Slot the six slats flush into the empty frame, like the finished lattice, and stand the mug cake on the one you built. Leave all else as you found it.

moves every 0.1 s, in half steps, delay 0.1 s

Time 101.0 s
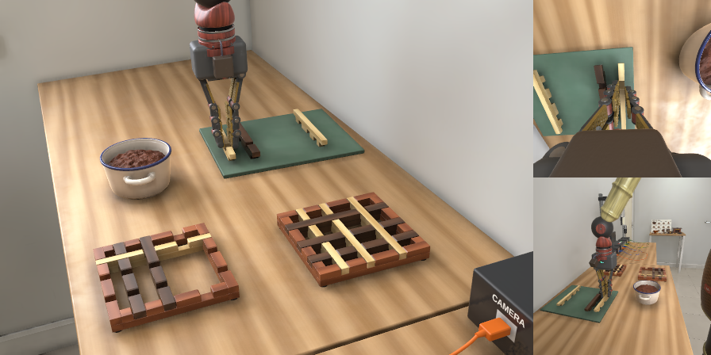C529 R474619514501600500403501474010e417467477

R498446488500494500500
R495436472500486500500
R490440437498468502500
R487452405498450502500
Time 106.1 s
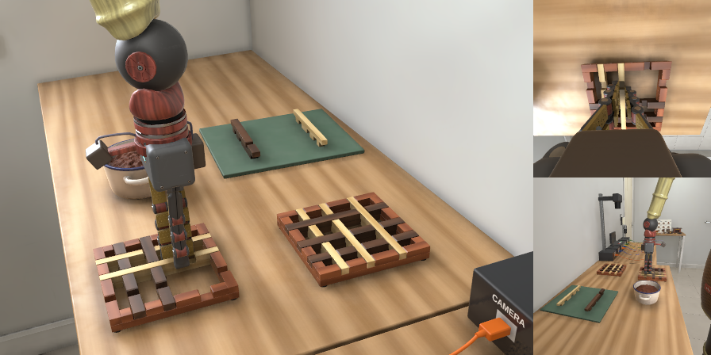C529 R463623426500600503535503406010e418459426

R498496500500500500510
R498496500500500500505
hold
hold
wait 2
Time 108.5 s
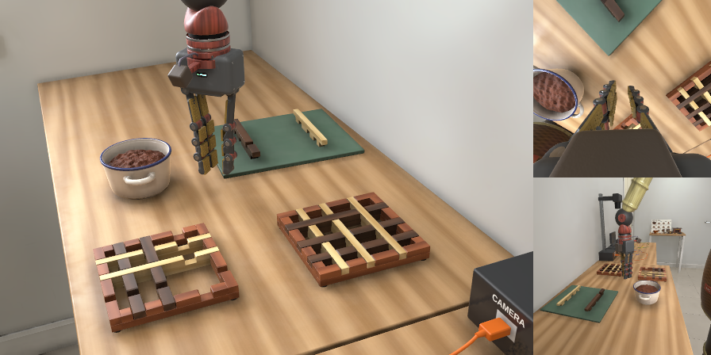C529 R475613481499600499595501469023e418460461

R526498619502444498500
R525498615504446497500
R521500602504452499500
R517502584502460500500
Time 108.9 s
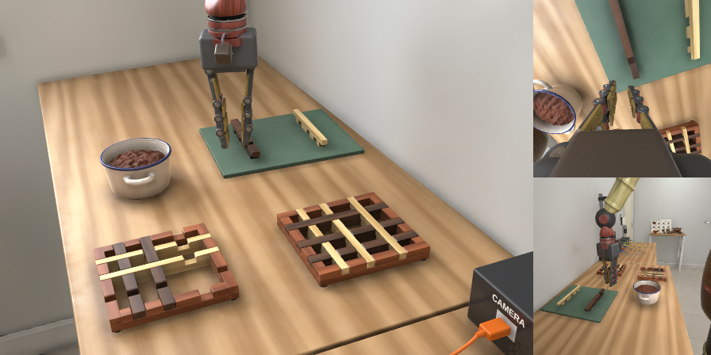C529 R481613506500600499600500509023e419466474

R513506559502470500500
R509508537502480500500
R505508517
R503506504502498498500
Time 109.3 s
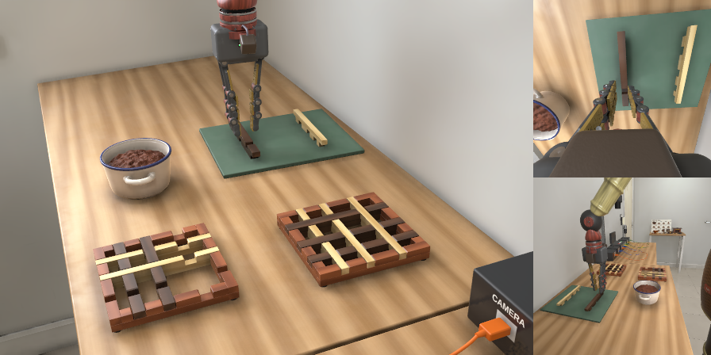C529 R483615518500600499596501528023e421471479

hold
R499498496502500500500
hold
hold
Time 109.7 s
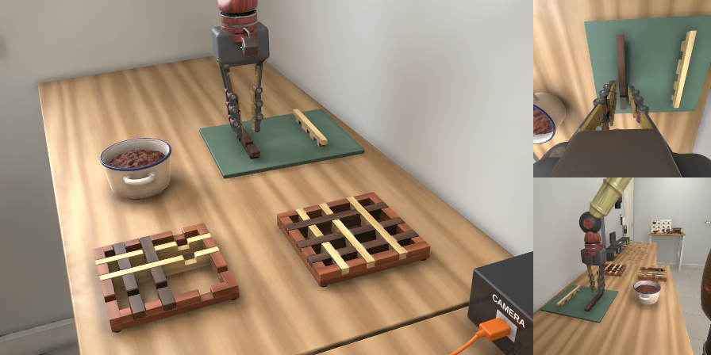C529 R483616518500600500596500528023e421471479

hold
R498496498
R497496496
hold
hold
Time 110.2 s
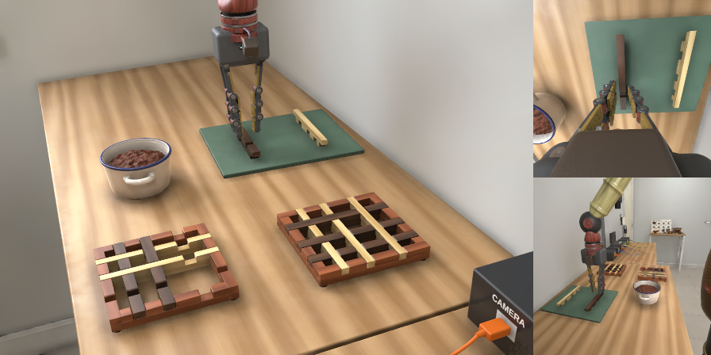C529 R483616518500600500596500528023e421471479

hold
R499506496
R497518496
R498524498
R500518500502498498486
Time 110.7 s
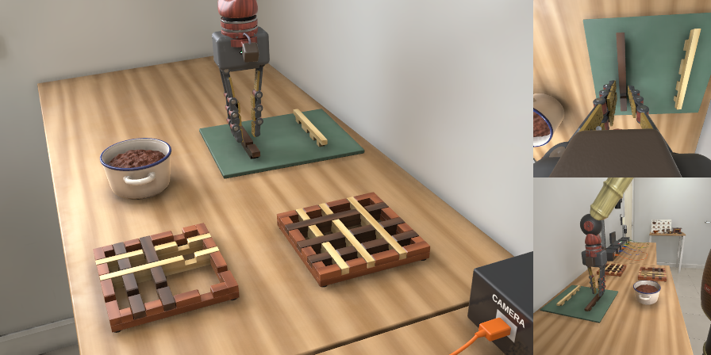C529 R483620518500600500596500528023e422474479

R500510498
R497502496
R497498496
hold
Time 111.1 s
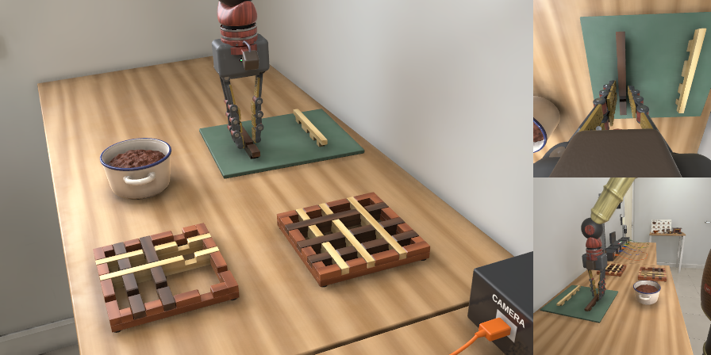C529 R483622518501600501596499529022e422474480

hold
hold
hold
hold
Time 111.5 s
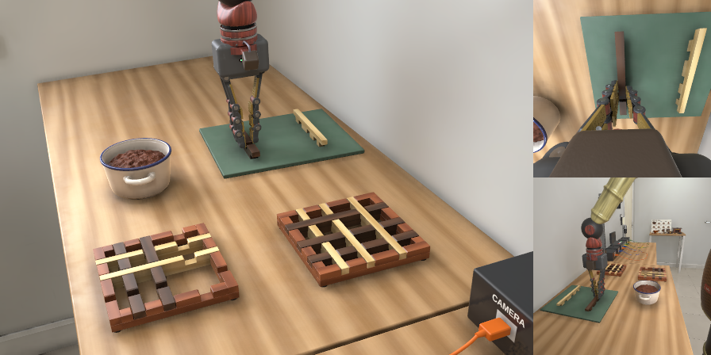C529 R483622518501600501596499529014e422475480

hold
R500490498500502500490
R500480498
R500466498500500500500
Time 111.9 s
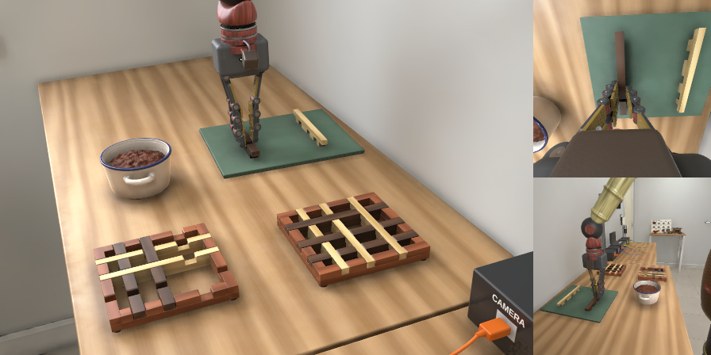C529 R483620518501600501596499528014e422474479

R497458492
R495460470
R492468443500498500500
R485480409
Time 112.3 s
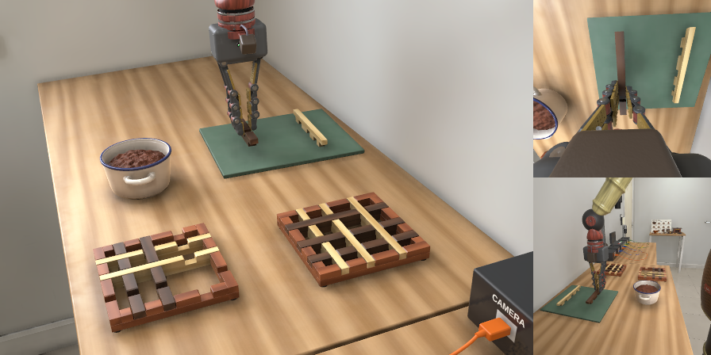C529 R482613513501600501596499529014e419467475

R483486385498498500500
R481492373
R481496373498498500500
R481498373498498500500
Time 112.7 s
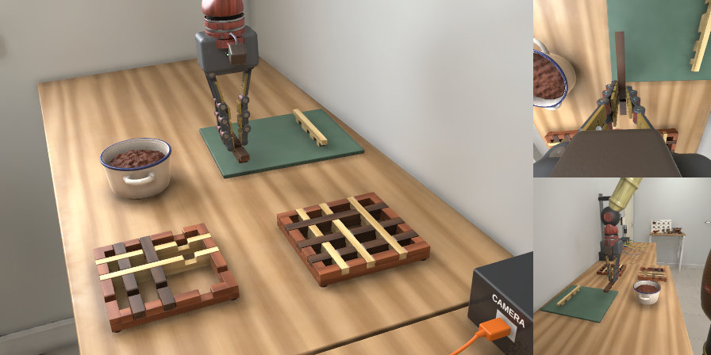C529 R479612488501600501595499531014e418460462

R479498374496498501500
R479498374496496501500
R479498374
R480498371498498498500
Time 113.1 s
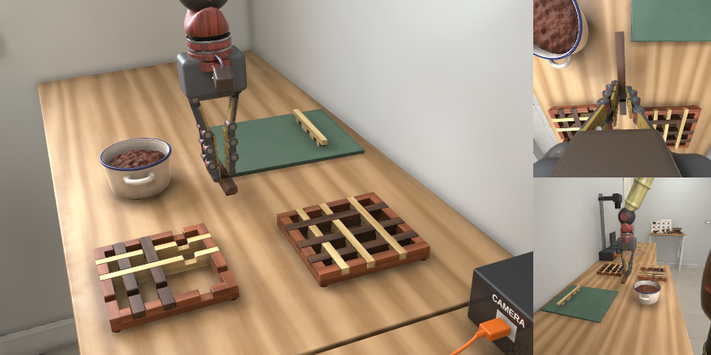C529 R474612461501600500595499532014e417455448

R481498373498498498500
R479500374496498501500
R480500380496498501500
R482502393
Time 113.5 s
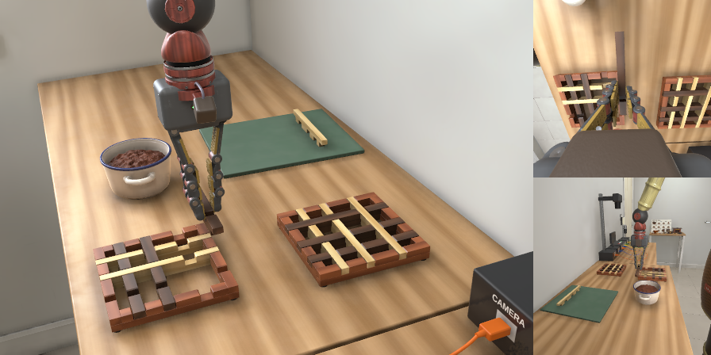C529 R470612435501600499594499534014e415453433

R486504413498498498500
R489508439
R491512461496498501500
R495512483
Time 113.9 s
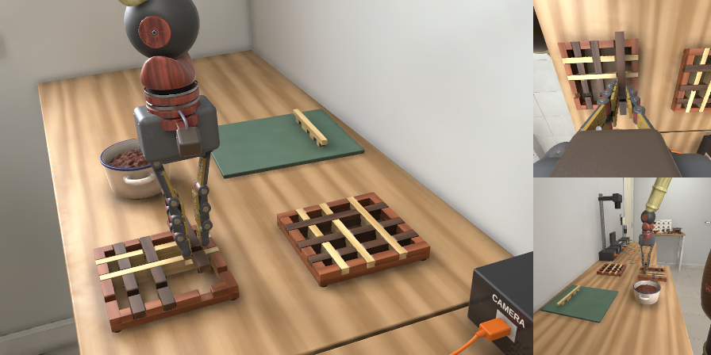C529 R468615420502600498594499535014e415454425

R499508496
R498504500
Re516496497
hold
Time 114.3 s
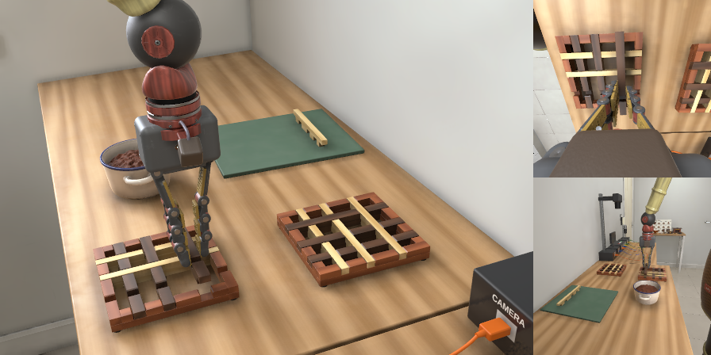C529 R468616420501600497594500535014e417455425

hold
R498496500
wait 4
R496496503
hold
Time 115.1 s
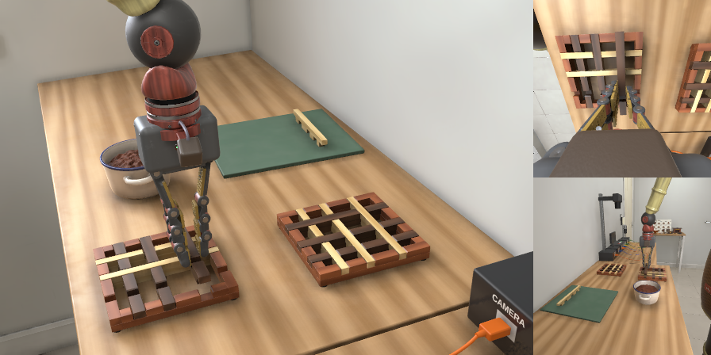C529 R468616420501600497594500535014e417455425

hold
hold
R498502502502500498500
R498508502
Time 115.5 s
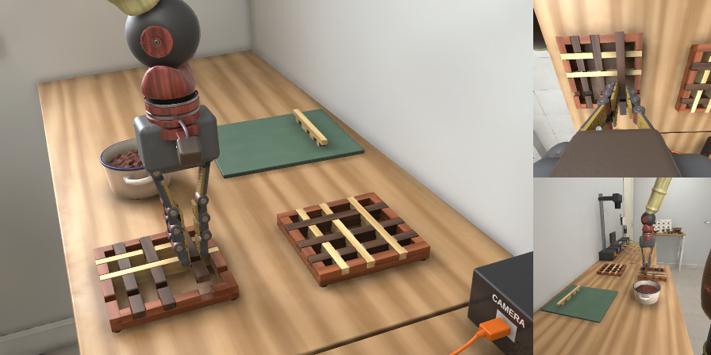C529 R468617420502600498594499535014e417455425

R498512502
R498512502
R498508502498500498500
R496504503
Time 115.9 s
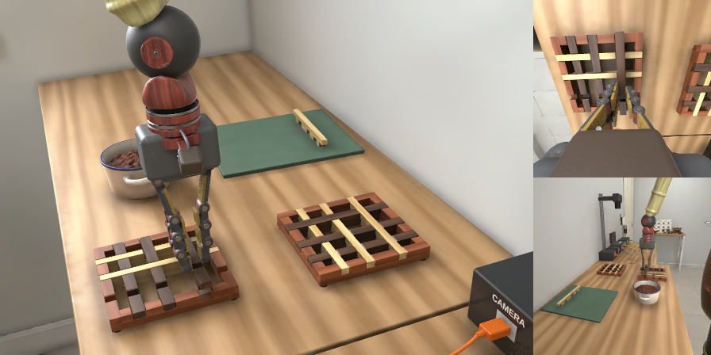C529 R469620420502600497594499535014e419457425

R496502503
R494504501
R496504501
R498506502502500502500
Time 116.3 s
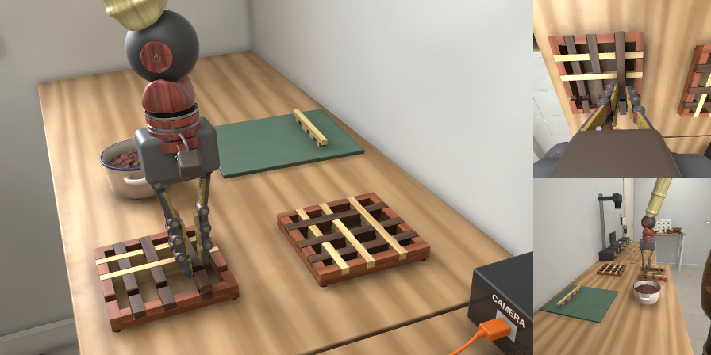C529 R468621420503600497594499535014e419458425

R498504500504500501500
R498506498504502501500
R498502498
R498500498502500500500
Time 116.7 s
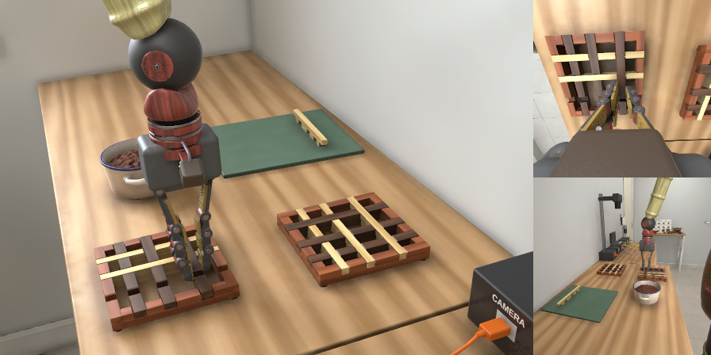C529 R469623420501600500594499535014e421460424

R498498500502500500500
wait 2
R498496500500500500510
R498496500500500500506
hold
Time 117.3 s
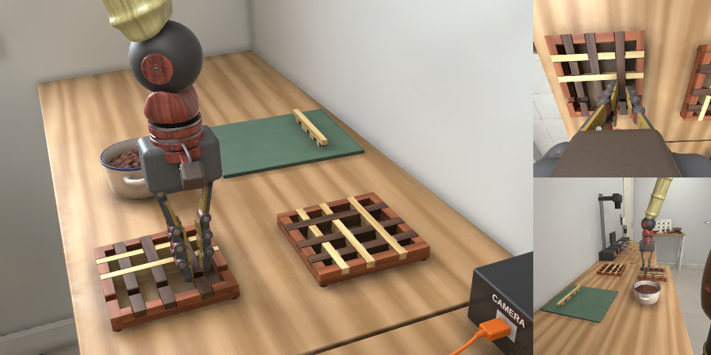C529 R469623420501600500594499535014e421460424

hold
hold
hold
hold
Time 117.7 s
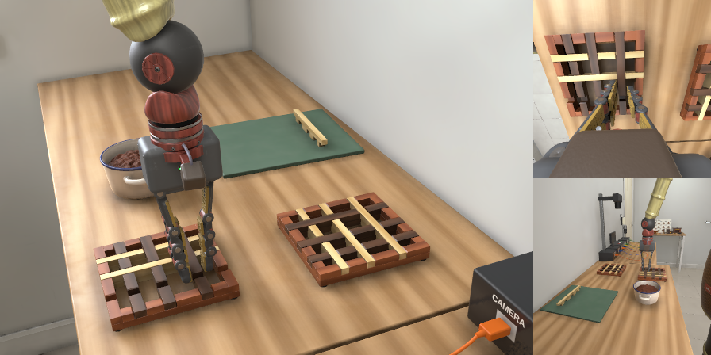C529 R469623420501600500594499535020e421460424

hold
R496486501
R496474503
R503462514
R510460531
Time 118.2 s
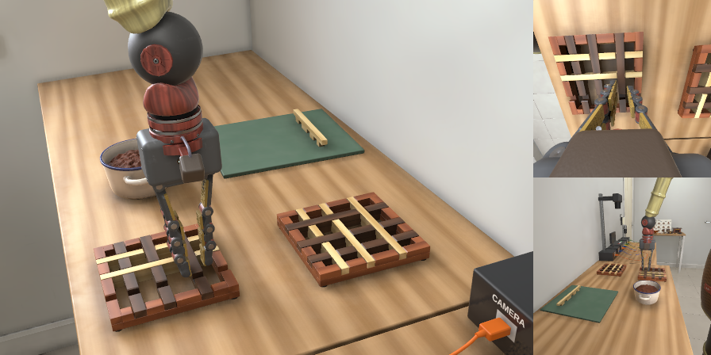C529 R469619421501600500594499535020e419457425

R522464565
R533474594500502500500
R541484612
R544492616
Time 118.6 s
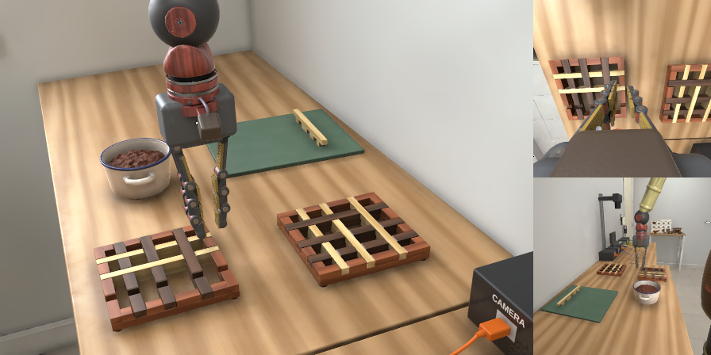C529 R476613439501600500594499534020e419455435

R544496616502502500500
R544496616502502500500
R544496616502502500500
R542496616502502500500
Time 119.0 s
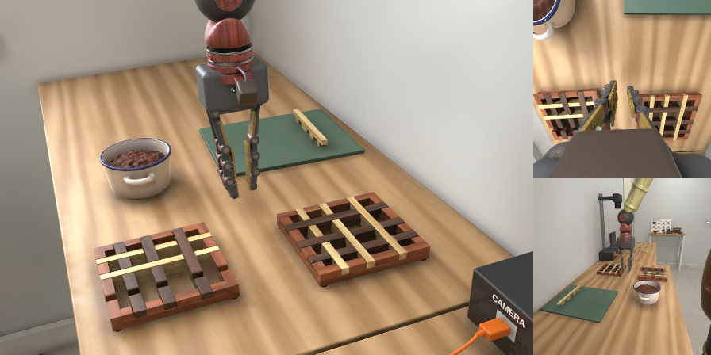C529 R486613464501600500595499533020e423460449

R544496616502502500500
R544496618
R544496618502502500500
R544496616
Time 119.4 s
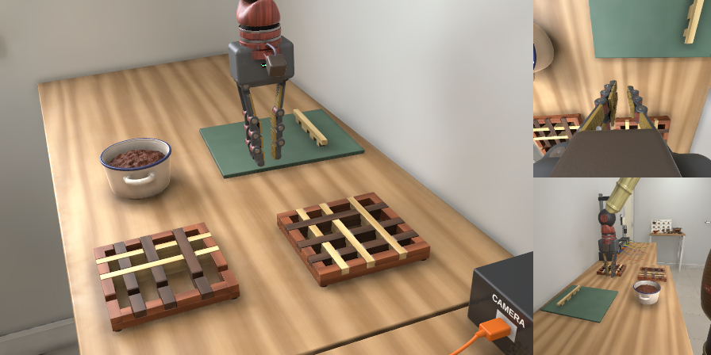C529 R495613489500600500595500531020e427467462

R544496616502502498500
R543498614502502498500
R543498614
R542498608502502500500
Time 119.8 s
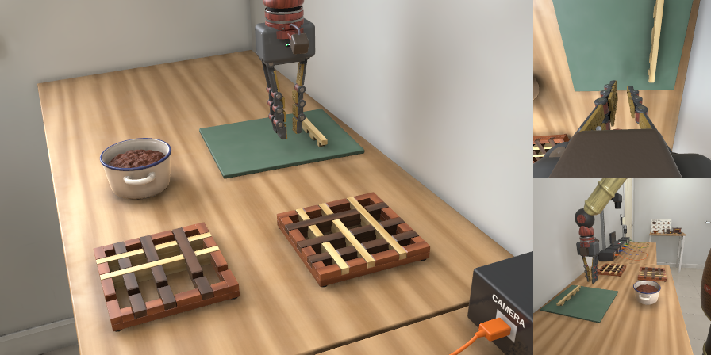C529 R505613513500600499595500530020e430479475

R538500597
R531504580
R520506555502502498500
R513506536
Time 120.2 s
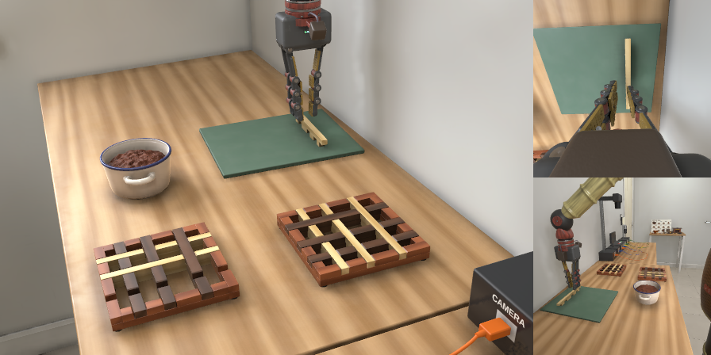C529 R512614531500600499596500529020e433491484

R507506515
R502504502
R499502496
hold
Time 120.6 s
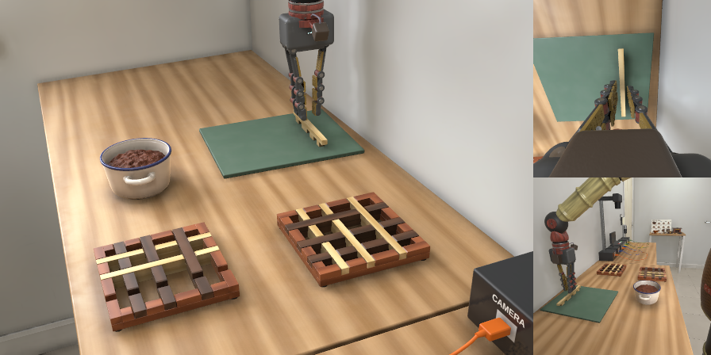C529 R513616534501600500596499529020e434494485

hold
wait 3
R499496494
hold
hold
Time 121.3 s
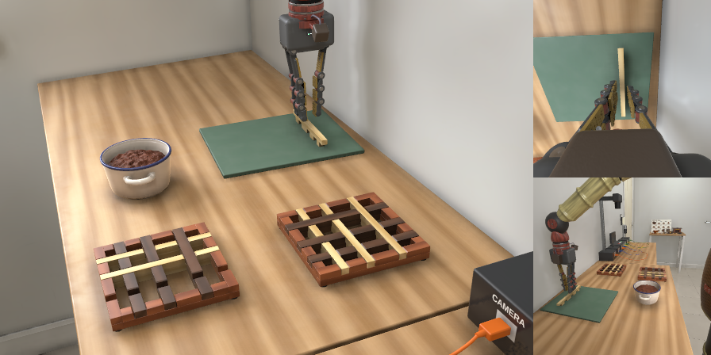C529 R513616533501600500596499529020e434494485

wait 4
R498508498
R498520500
R498524500
R498516498500500500487
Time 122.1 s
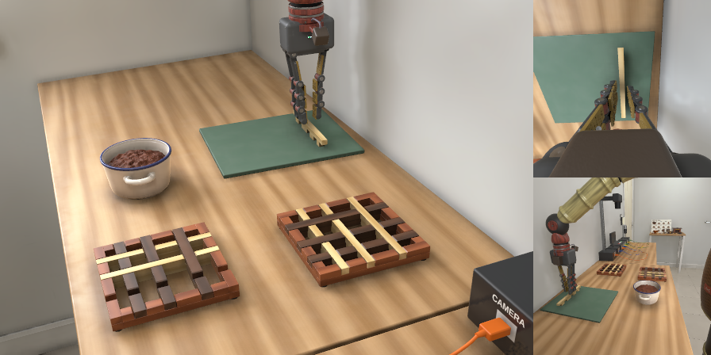C529 R513619534501600500596499529020e435497486

R497506496
R497500496
hold
hold
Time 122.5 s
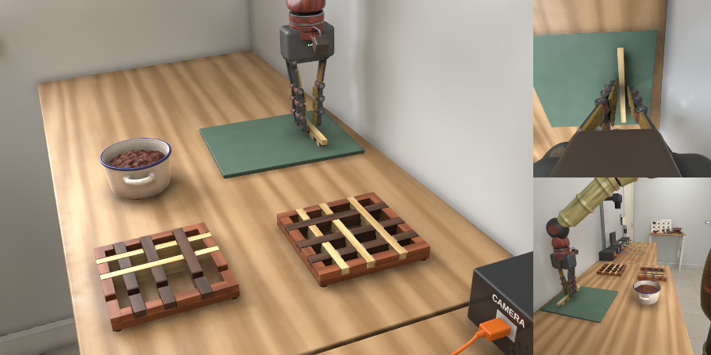C529 R513621534501600500596499529018e435497486

hold
hold
hold
hold
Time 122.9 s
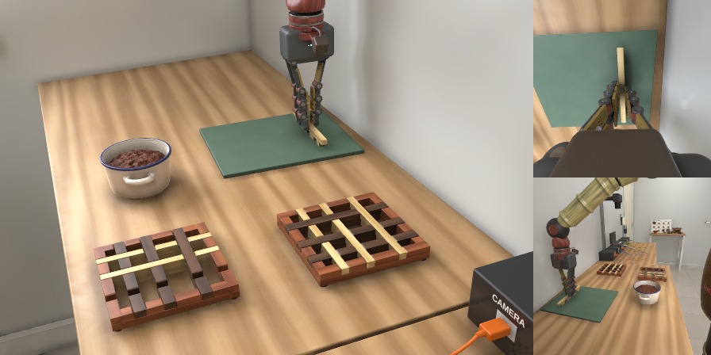C529 R513621534501600500596499529010e435498486

R500488498
R500480498
R498466498
R495460493
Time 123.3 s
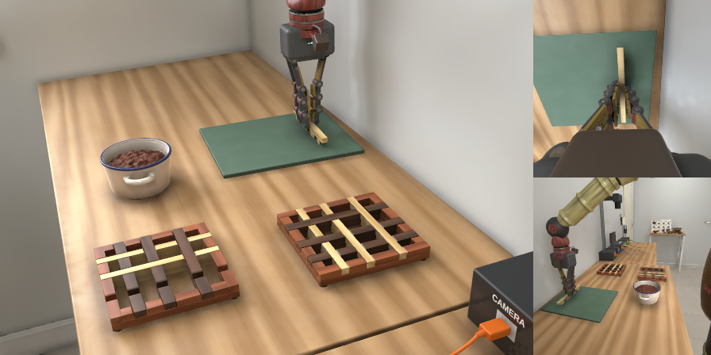C529 R513619534501600500596499529010e434495486

R486460470500508500500
R475468444500520502500
R461478412500530502500
R453486389500538502500
